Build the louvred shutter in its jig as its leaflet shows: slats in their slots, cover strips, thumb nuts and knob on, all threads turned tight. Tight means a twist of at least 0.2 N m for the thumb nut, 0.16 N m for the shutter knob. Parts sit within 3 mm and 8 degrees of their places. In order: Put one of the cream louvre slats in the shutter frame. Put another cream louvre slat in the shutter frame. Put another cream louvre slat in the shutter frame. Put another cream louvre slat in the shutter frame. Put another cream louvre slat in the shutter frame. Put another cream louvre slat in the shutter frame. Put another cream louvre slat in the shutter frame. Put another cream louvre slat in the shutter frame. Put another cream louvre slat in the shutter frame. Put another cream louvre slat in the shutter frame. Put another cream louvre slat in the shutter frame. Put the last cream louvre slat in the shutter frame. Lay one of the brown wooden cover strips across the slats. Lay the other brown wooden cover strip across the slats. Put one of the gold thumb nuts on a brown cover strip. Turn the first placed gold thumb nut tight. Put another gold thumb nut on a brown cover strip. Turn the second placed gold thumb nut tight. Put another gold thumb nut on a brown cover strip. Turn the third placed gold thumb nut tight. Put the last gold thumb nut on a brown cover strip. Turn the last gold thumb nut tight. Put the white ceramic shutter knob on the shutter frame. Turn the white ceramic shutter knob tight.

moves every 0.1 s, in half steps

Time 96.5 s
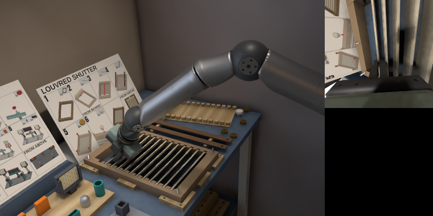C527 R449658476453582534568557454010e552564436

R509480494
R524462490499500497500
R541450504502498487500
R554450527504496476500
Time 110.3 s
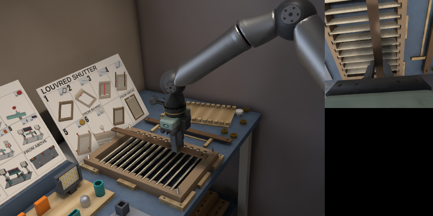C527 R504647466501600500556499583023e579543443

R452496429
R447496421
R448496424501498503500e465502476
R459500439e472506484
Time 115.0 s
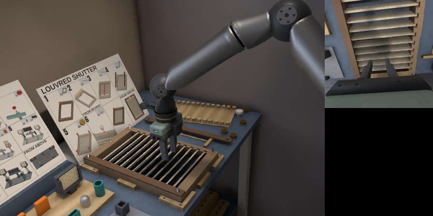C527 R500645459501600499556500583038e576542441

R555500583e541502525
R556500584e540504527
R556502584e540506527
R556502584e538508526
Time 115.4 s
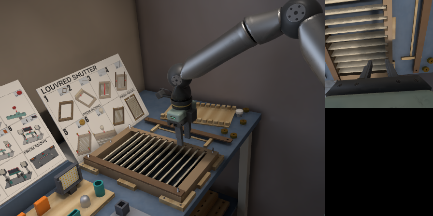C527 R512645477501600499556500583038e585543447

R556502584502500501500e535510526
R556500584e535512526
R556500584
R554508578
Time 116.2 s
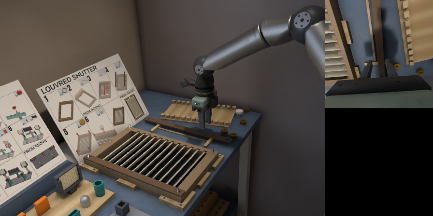C527 R533652508500600500556500583038e595551458

R504516508
hold
hold
R498516499
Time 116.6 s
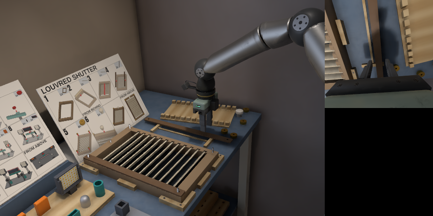C527 R533654509500600500556500583038e595553458

R497532498
R498536499
R500528500
R500516500
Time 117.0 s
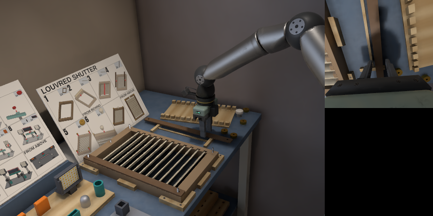C527 R533660508500600500556500583038e594556460

R498506499
hold
R500500500500500500462
hold
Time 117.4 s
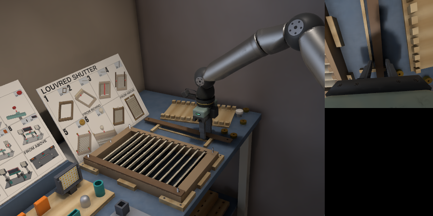C527 R533661508500600500556500583032e594556460

hold
hold
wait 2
R500476500e508494498
R497452498
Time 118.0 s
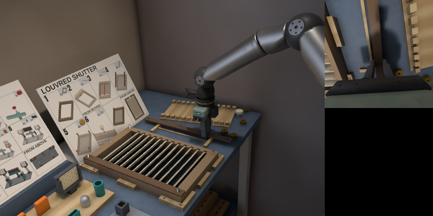C527 R533659508501600500556500583023e595555460

R490434486
R481430470502498501500
R468452447
R457482432
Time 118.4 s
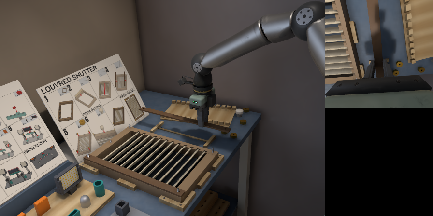C527 R529646502500600501555499583023e594547454

R458500438
R469504453
R478510465499500502500e492500497
R482510473
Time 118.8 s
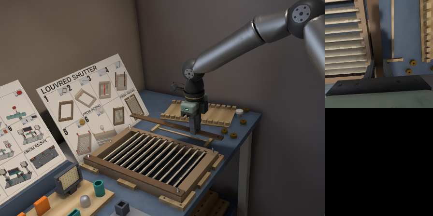C527 R521647490500600501555499583023e590545450

R488506485
R493504493
hold
hold
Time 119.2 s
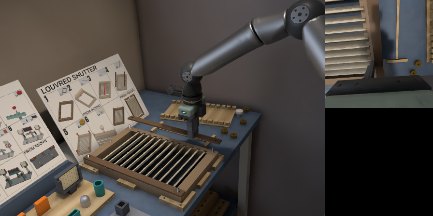C527 R519648488500600501555500584023e589545450

hold
R495502489
R487502479501498503500
R486504478
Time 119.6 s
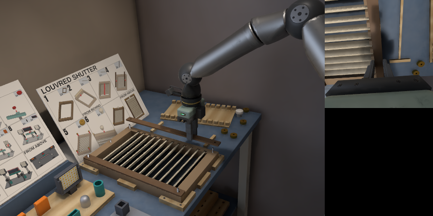C527 R518648485498600501554500584023e589545450

R488504482500500500500
R491506489
R495508494
R499510497
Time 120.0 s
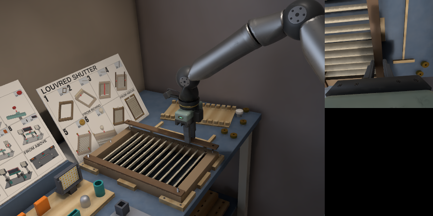C527 R516650483499600501555500584023e587545449

R499512497
R500512500
R500512500500500500500
R502506501498502499500
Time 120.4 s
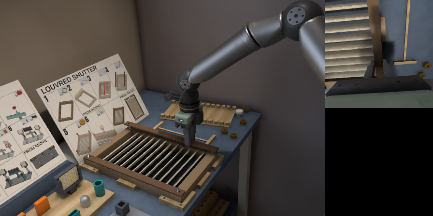C527 R516652483498600501555500584023e586546450

R502504501
R503502502499504497500
R502504501
R500506500498500499500
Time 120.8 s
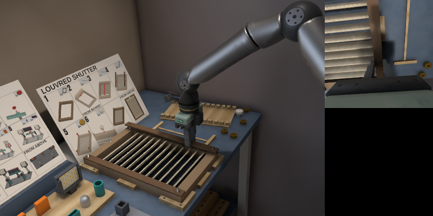C527 R516653483499600501556500583023e586546450

R500512500498498499500
R500514500
R500510500500500500500
R502506501
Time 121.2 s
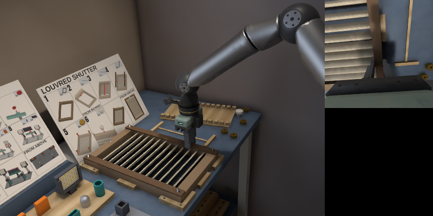C527 R516655483500600499555500583023e585548451

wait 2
R500502500500500500515
R500496500
R502476501500506500500
R505454503500514500500
R518450517502524501500
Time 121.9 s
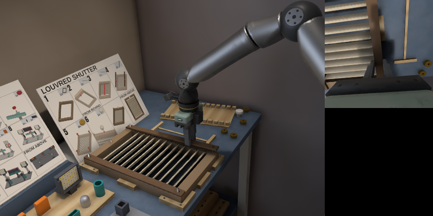C527 R516650483500600499559500581025e586545449

R535464534503534499500e526480491
R551484546501538498500
R562500554500538500500
R567506558500538500500
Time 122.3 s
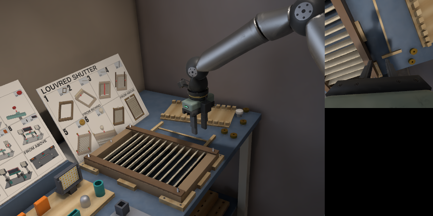C527 R527646493500600500578500562038e592542449

R567506558500536500500
R566506559500536500500
R566508559500536500500
R559518555500532500500e525514520
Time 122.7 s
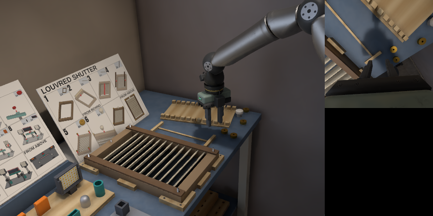C527 R542647506500600500593500538038e597543451

R552528545500524500500e521518522
R541534535501514498500e514520522
R528534526e509520518
R515524513500500500500e505512511
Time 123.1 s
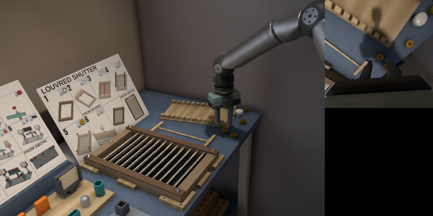C527 R551654514501600500597499526038e601548456

hold
hold
hold
R499510502
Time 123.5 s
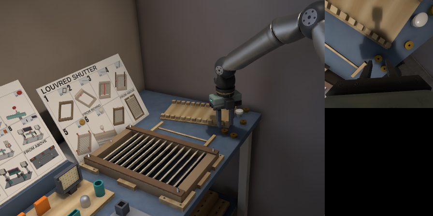C527 R552655514501600500596499526038e601548456

R498522503500498500500
R498530503
R499528502
R500526500
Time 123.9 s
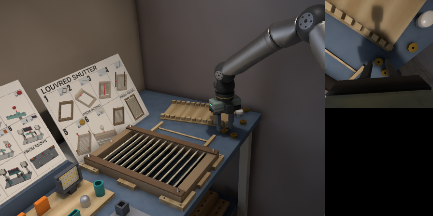C527 R552661515501600500596499527038e600551458

R500524500
hold
R500502500
R500500500502500501462
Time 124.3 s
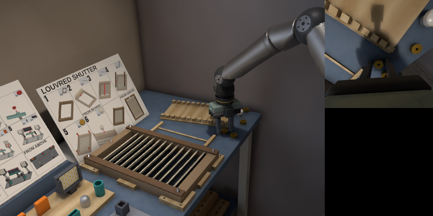C527 R552664515501600500596499527038e599552459

hold
hold
hold
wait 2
R500478500500504500500
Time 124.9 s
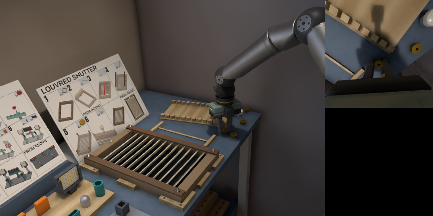C527 R552664515500600500596500527026e600552459

R499454497500508500500
R498438496500518500500
R497436491498530499500
R491446477500534500500
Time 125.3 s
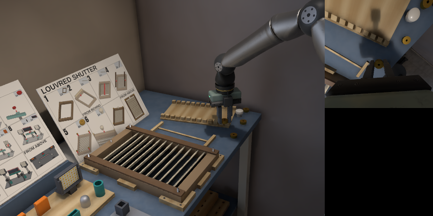C527 R551650513500600500600500510026e600546454

R488460461500534500500
R482476444500534500500e493466464
R480488433500536500500
R479494428498536499500
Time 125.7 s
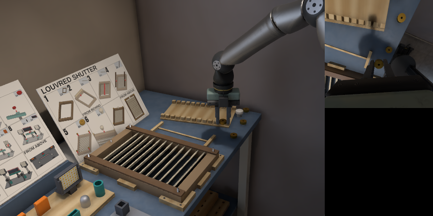C527 R547646500500600501599500483026e598538445

R477494427498534499500
R476494425500534500500
R476496428500534500500
R476502435500526500500
